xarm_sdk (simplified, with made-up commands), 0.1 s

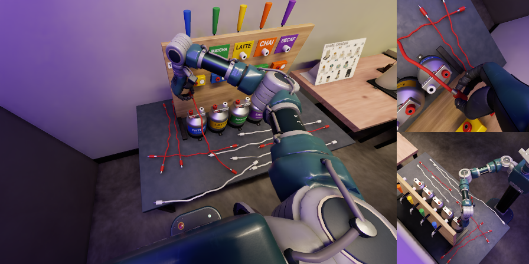R 615 -125 295, 26 -58 -77, -1 80 -60, 11, tips 15 35 123, 25 61 125, 5 61 124, -10 43 56, -22 42 51. Base. Head -16 56. Camera 123 -23 719, 53 -15 -83, -28 -96 0
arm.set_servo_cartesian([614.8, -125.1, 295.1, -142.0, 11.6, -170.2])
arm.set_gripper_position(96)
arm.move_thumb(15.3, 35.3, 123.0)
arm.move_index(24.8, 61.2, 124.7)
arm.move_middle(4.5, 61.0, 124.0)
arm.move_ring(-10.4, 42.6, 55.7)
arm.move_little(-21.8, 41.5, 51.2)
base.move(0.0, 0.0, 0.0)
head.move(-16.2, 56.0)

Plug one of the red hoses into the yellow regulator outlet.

arm.set_servo_cartesian([630.5, -155.3, 292.2, -140.2, 8.6, -171.8])
arm.set_gripper_position(0)
arm.move_thumb(19.6, 68.4, 105.7)
arm.move_index(20.6, 40.7, 115.8)
arm.move_middle(4.9, 44.7, 115.7)
arm.move_ring(-10.6, 42.8, 55.3)
arm.move_little(-21.2, 40.7, 51.9)
base.move(-0.1, -0.2, 0.0)
